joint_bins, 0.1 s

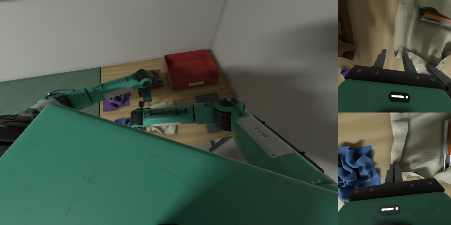R joints 58 -17 -113 77 45 -69 81, 362 258 37, 23 13 -96, 49 -87 0, 2. L joints 31 45 -54 99 51 -84 -17, 512 288 62, -1 0 -100, -87 -50 1, 46. Torso joints 788. Base. Head 18 62. Camera 116 23 780, 44 14 -88, 31 -95 0

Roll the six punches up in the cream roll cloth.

128 128 128 128 128 128 128 6 127 128 127 129 127 129 129 106 128 128 128 128 128 128
